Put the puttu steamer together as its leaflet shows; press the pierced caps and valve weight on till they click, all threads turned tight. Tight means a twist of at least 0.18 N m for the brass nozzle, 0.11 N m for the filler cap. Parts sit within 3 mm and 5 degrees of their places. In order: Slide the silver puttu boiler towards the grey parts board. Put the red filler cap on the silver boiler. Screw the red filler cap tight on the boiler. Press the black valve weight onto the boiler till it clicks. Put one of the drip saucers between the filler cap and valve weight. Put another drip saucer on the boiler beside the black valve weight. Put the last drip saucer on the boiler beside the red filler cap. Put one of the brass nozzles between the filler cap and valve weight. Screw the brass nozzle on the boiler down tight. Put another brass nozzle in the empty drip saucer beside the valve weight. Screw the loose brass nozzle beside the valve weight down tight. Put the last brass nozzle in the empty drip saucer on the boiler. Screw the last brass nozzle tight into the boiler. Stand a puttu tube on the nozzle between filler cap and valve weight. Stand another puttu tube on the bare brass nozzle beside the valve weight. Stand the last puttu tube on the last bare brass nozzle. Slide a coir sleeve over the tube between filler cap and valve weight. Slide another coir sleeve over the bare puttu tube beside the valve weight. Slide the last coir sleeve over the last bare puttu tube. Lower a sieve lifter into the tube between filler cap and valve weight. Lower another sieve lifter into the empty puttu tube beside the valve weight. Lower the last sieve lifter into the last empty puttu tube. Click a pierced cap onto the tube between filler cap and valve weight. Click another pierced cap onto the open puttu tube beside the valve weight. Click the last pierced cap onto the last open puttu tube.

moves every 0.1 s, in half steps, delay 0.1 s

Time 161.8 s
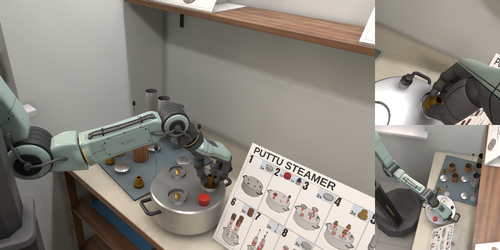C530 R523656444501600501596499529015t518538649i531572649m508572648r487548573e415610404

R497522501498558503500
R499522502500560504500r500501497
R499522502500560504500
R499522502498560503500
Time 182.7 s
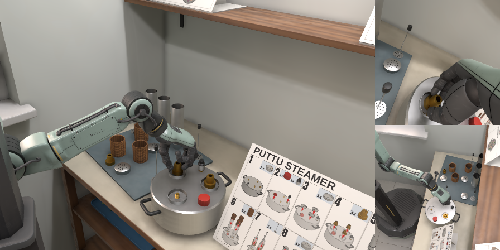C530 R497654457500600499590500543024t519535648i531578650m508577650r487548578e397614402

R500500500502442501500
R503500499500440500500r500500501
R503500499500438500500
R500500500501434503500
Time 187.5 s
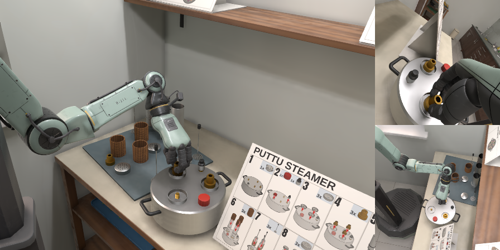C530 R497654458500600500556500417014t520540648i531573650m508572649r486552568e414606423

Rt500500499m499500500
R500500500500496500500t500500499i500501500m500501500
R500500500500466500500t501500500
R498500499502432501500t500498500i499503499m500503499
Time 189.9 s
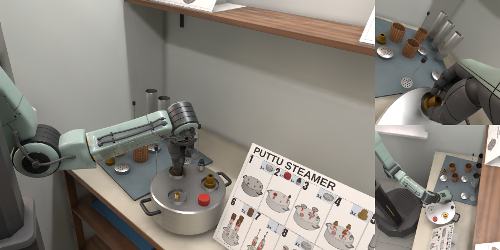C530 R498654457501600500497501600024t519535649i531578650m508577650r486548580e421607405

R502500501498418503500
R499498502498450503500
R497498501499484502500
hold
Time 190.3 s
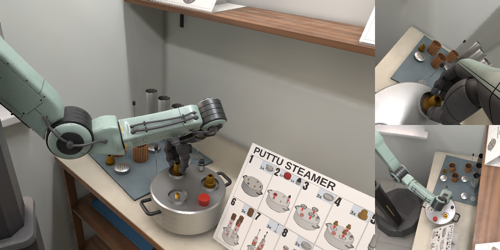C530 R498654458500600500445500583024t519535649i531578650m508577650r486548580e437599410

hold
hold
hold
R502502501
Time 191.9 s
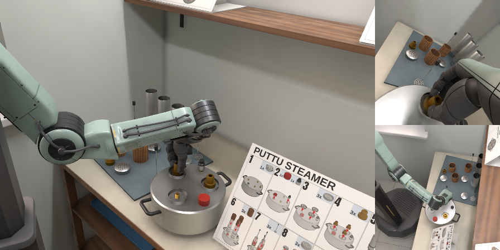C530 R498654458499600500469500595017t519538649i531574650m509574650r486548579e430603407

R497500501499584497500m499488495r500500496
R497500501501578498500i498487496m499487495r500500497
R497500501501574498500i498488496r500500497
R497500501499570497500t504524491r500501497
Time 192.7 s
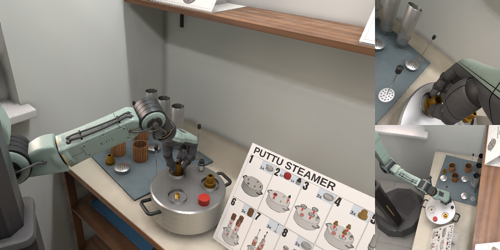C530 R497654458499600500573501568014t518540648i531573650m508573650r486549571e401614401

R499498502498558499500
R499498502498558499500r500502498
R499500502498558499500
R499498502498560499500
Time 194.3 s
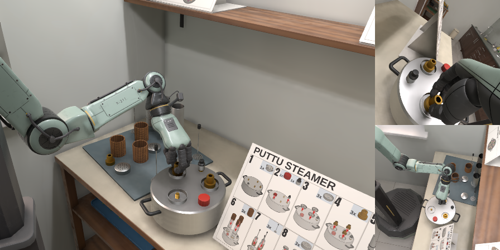C530 R497655458500600500556499417013t518541648i531573650m507573650r486552567e414606423

hold
R500496500
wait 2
Rt502512496i498494498m500494497
R498496499500498500500t501500500i500499500m500499500
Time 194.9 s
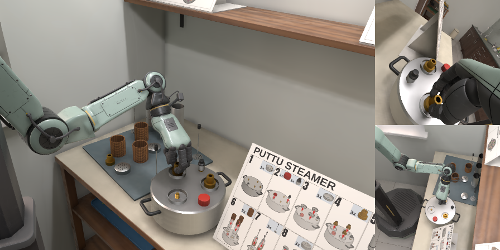C530 R497655458500600499556500417013t519540648i531573650m508573650r486552567e414606423

Rt500499500i500501500m500501500
R498496499500496500500
R498498499500466500500t500500499i500501500m500501500
R498500499500432500500i500501500
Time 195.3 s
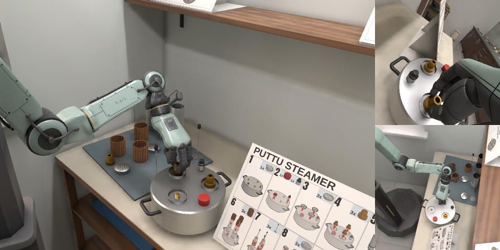C530 R497654458500600499561500421018t519538649i531575650m508575650r486552567e414606423

R497500498502420501500t500497500i500503500m500503500
R497500498502422501500m500503499
R499502497501426498500m500503499
R501502498501430498500m500501500r500499503
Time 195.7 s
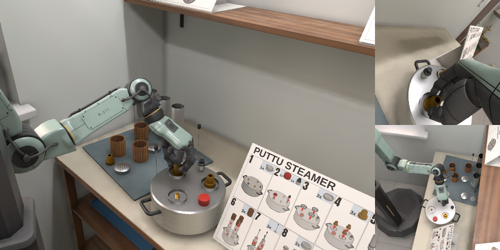C530 R497654458499600499595501467023t519536648i531577650m508577650r486552567e404612412

R498502499503436499500r500499506
R498502499502438501500i499500500r500499506
R499500497500440500500r500499507
R499500497503442499500r500499506
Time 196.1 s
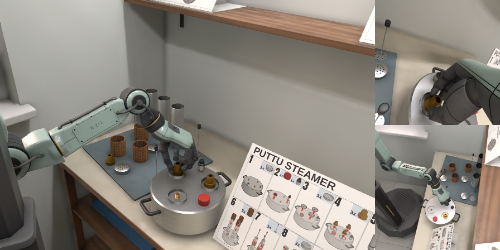C530 R497654458499600499599501516024t519535649i531578650m508578650r486551573e398614404

R499502497503442499500r500498505
R501500498502442501500r500499503
R500500500502442501500
R500502500502440501500
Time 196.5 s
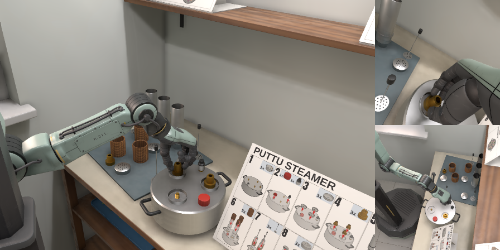C530 R497654458500600499582501558024t519535649i530578650m508578650r486549579e398614401

R501500498500440500500
R501500498500438500500
R500500500501434503500
R501500498501430503500
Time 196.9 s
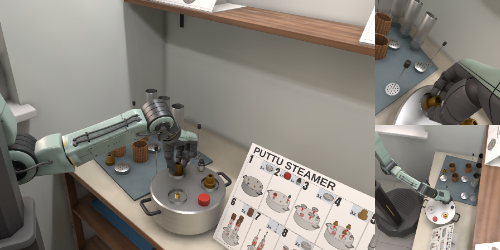C530 R497654457501600499546500589024t519535649i530578650m508578650r486549579e405613402

R503500499501426503500
R502502501499420502500
R502500501499416502500
R502500501498412503500
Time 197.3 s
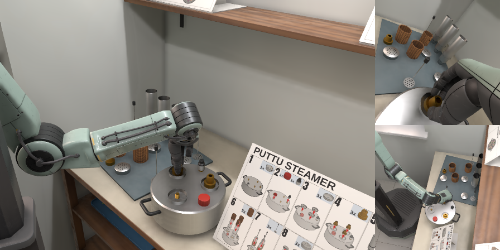C530 R498654457501600500489500599024t519535649i530578650m508578650r486549579e421608405

R502498501498416503500
R500498500501450503500
R498498499499484502500
hold
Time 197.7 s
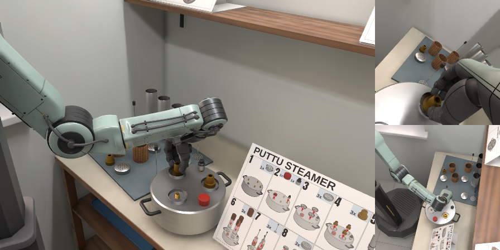C530 R498654458500600500444500583024t519535649i530578650m508578650r486549579e437599410

hold
hold
hold
R502502501
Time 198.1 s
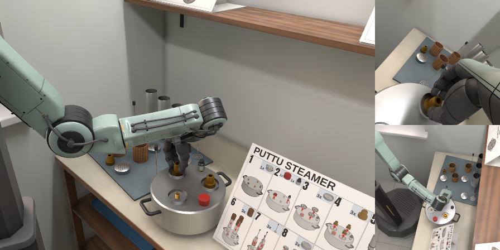C530 R498654457500600500444500583024t519535649i530578650m508578650r486549579e437598410

R502502501
hold
hold
R500500500500498500500t500501500i500498500m500498500
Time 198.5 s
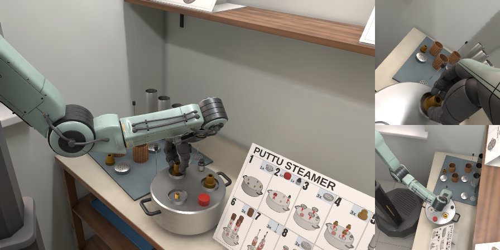C530 R498654458500600499444500583024t519535649i530578650m508578650r486549579e437598411

Rt500505500i500495500m500495500
Ri500495500
R498500499500508500500i500494500m500495500
R497500498500540500500t501503499i500497499m500498499
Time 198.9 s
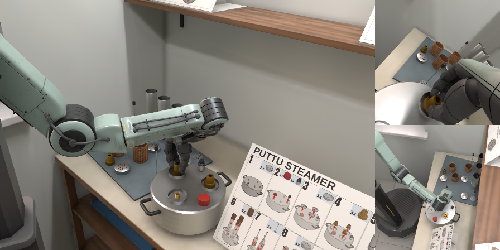C530 R498654458500600499444500583018t519538649i531574650m508574650r486549579e438598411

R497502498500572500500t502513496i499493497m500494497r500500498
R497502498501584498500t503522492i498490496m500491495r500500496
R496500500501586498500t504525491i498488496m500489495
R496500500501584498500r500500497
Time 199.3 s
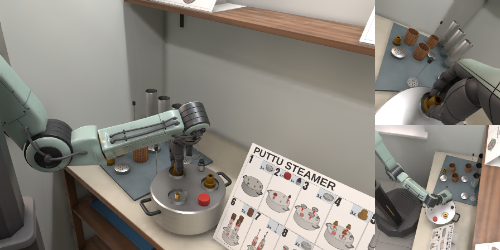C530 R498655458500600499493500600014t518540648i531573650m508573649r486549576e425606406

R496500500501578498500i498487496r500500497
R495500501498572499500t505523492r500500497
R495500501498568499500r500501497
R495500501501564498500r500501497
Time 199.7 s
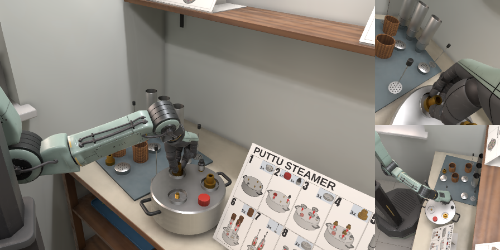C530 R498655458499600500550501587014t518540648i532573650m509573649r486549573e408612402

R495500501500562500500
R496500502498560499500t506523492r500501497
R496500502498558499500
R496498502498558499500
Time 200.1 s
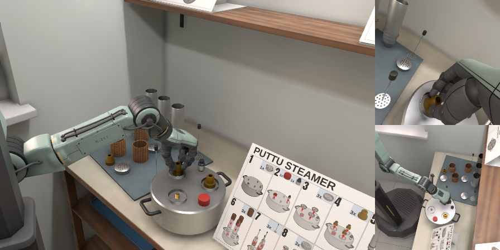C530 R497655458500600500584500555014t518540648i532573650m509573649r486550569e399614401

R496500502498558499500i497487495r500501498
R498500503500560500500
R498498503499560502500
R498498503497562501500
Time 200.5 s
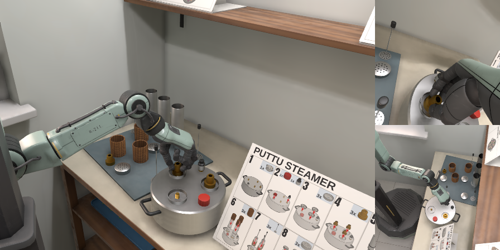C530 R497655458500600501599500512014t519540648i532574650m509573649r486551567e396614403

R498498503497564501500
R500498504500568500500
R500498504500570500500
R500498504499574502500
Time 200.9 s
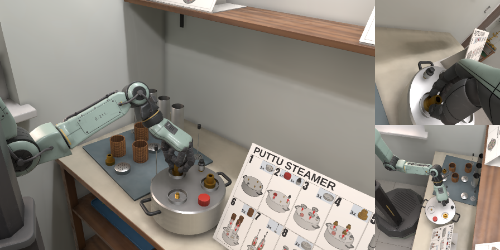C530 R497655458500600501593500463014t519540648i532574650m509573649r486552567e401613409

R500500504499580502500
R502498504499578502500
R501498503497550501500
hold
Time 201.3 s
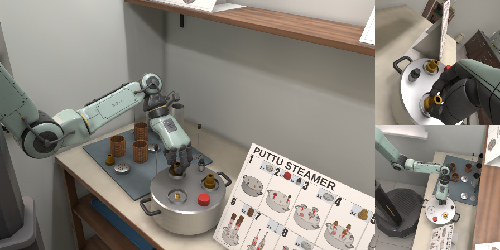C530 R497655458501600500559500419014t519540648i532573650m509573649r486552567e412608421

hold
R502498501501500503500t506523492i497486495
Rt505516495i497489497m499492497
Rt504512497i498492498m499495498
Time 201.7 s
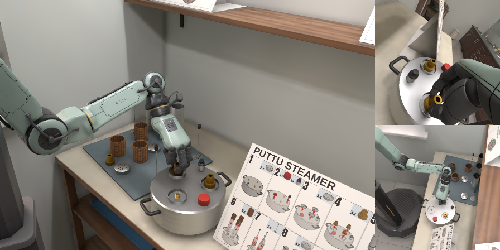C530 R497655458500600500556500417014t519540648i532573650m508573649r486552567e414606423

Rt501504499i499497499m500498499
R499498502500498500500t499500500i501500500m501500500
Ri501501500m501501500
R500500500500496500500t500500499m500501500
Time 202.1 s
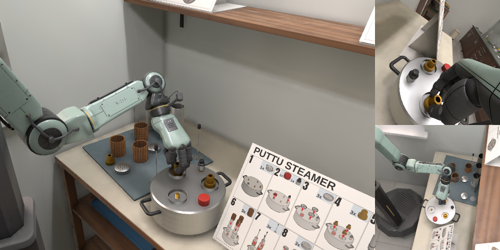C530 R497655458500600500557500418017t519539648i532575650m508574650r486552567e414606423

R500500500500466500500t500499499i500501499
R500500500500432500500t500498499i499503499m500502499
R497500498502420501500t500497500m500502499
R497500498502424501500t500498500i500502500
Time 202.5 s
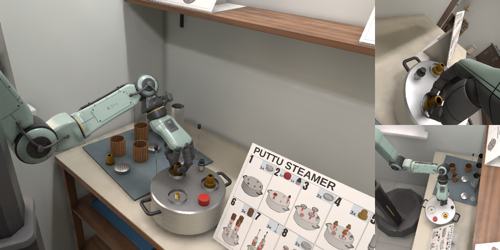C530 R497655459499600499581500442020t519537648i532576649m508576650r486552567e409609418

R499500497501428498500
R499502497501430498500r500500501
R498502499501436498500t500500501r500498506
R499500497503438499500t500499501i499500501m500500501r500497508
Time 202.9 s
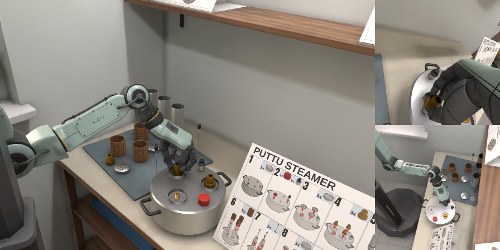C530 R497655458499600499600500493023t519536648i532578650m508578649r486551568e400613407

R499500497502440501500r500497508
R499500497502442501500t501499500i499500500r500499506
R499502497502442501500r500500504
R501502498502442501500r500500503
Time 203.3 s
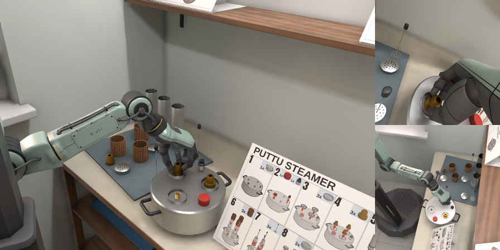C530 R497655458500600499594501533024t519535649i531578650m508578650r486548576e397614402

R501500498500442500500
R501500498500440500500
R500500500502440501500
R500502500502438501500
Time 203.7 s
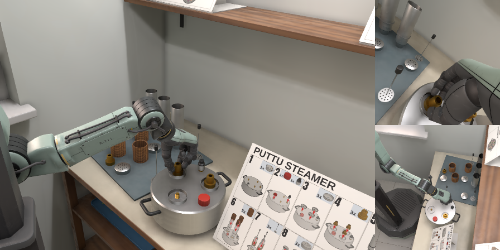C530 R497655458500600499566500575024t520535648i531578650m508578650r486548579e401613401

R501500498501434503500
R501500498501430503500
R503500499499426502500
R503500499499420502500
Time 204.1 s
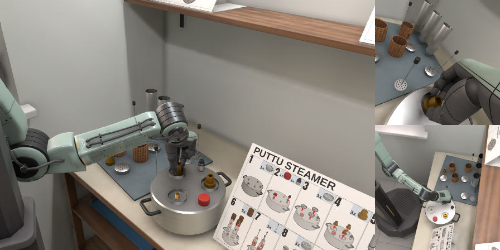C530 R497655458501600500520500598024t520535648i531578650m508578650r486548579e412611403

R500500500499416502500
R500500500499414502500
R502500501498418503500
R500498500498448503500
